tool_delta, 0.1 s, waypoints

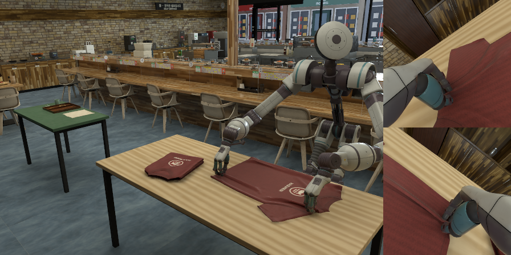R 159 886 1842, 1 100 0, -70 0 -72, 9, tips 21 41 154, 30 70 155, 6 71 155. L 563 887 1408, 0 100 0, 70 0 71, 8, tips 21 -41 154, 30 -70 155, 6 -70 155. Base. Camera 909, -1 30 95, 100 4 0

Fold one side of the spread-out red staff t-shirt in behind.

R499500504500500501491t500508499i500493499m500496499 L499500503500500500492t500493499i500508499m500506499 B500500500
